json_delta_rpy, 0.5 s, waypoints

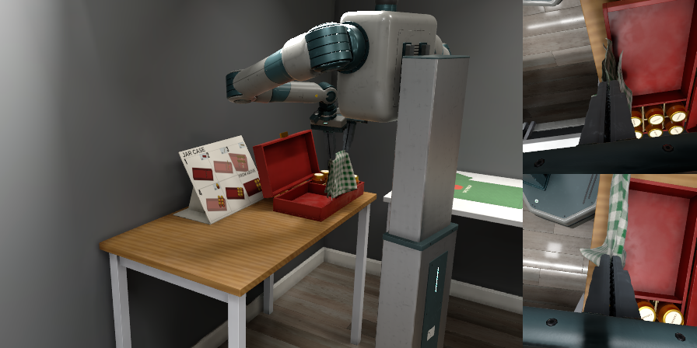R 408 -371 253, -6 29 -96, 98 19 0, 2. L 379 -230 253, 5 -28 -96, 98 18 0, 3. Base. Camera -736 1334 700, 66 -70 -26, -72 -69 1

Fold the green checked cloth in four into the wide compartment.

{"right": {"position": {"x": 0.1, "y": -0.9, "z": -0.2}, "grip": 0.00}, "left": {"position": {"x": -0.1, "y": 0.4, "z": -0.1}, "rotation": {"roll": 0.1, "pitch": 0.0, "yaw": 0.0}, "grip": 0.01}, "base": {"forward": 0.0, "left": -0.1, "turn_left": 0.0}}
